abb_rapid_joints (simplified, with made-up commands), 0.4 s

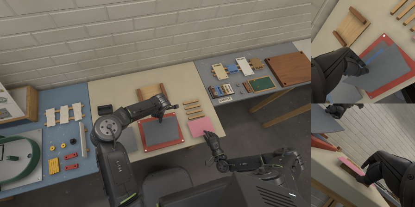R joints 12 62 -91 111 -81 -80 130, 343 -247 848, 77 3 -64, 64 3 77, 14, tips 13 21 104, 12 58 105, 6 36 62, -8 34 55, -18 33 50. L joints 93 13 -116 86 92 -67 73, 468 11 943, -57 4 -82, -82 -4 57, 0, tips 13 -31 105, 14 -45 106, 6 -37 56, -8 -35 50, -18 -34 45. Torso joints 802. Base. Camera 205 153 1830, 38 -15 -91, -26 -96 5
T_ROB_R: MoveAbsJ [12.4,62.1,-91.3,111.2,-80.6,-79.6,130.2], v10, fine, tool0;
T_ROB_R: g_MoveTo 13.7;
T_ROB_R: Set_thumb [12.6,21.0,104.4];
T_ROB_R: Set_index [12.4,58.1,105.1];
T_ROB_R: Set_middle [5.5,36.3,62.4];
T_ROB_R: Set_ring [-8.2,33.8,55.2];
T_ROB_R: Set_little [-18.2,33.1,50.0];
T_ROB_L: MoveAbsJ [93.0,13.5,-116.0,86.5,91.8,-67.2,72.9], v10, fine, tool0;
T_ROB_L: g_MoveTo 0.0;
T_ROB_L: Set_thumb [12.6,-31.5,105.5];
T_ROB_L: Set_index [13.6,-45.3,106.1];
T_ROB_L: Set_middle [5.5,-36.6,55.9];
T_ROB_L: Set_ring [-8.1,-34.6,50.0];
T_ROB_L: Set_little [-18.0,-34.1,45.3];
Set_torso [802.2];
Set_base [0.0,0.0,0.0];

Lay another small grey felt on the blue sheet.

T_ROB_R: MoveAbsJ [10.1,62.4,-86.1,111.7,-80.1,-76.2,129.3], v60, fine, tool0;
T_ROB_R: g_MoveTo 13.5;
T_ROB_R: Set_thumb [12.6,21.1,104.4];
T_ROB_R: Set_index [12.1,58.4,105.1];
T_ROB_R: Set_middle [5.5,36.4,62.6];
T_ROB_R: Set_ring [-8.2,33.1,54.6];
T_ROB_R: Set_little [-18.1,33.1,50.1];
T_ROB_L: MoveAbsJ [85.1,9.0,-117.7,72.4,90.3,-63.0,65.8], v150, fine, tool0;
T_ROB_L: g_MoveTo 0.3;
T_ROB_L: Set_thumb [13.1,-41.3,102.6];
T_ROB_L: Set_index [15.0,-35.7,103.3];
T_ROB_L: Set_middle [5.5,-36.6,55.8];
T_ROB_L: Set_ring [-8.2,-34.7,49.9];
T_ROB_L: Set_little [-17.4,-33.3,45.9];
Set_torso [803.0];
Set_base [0.0,0.2,0.0];
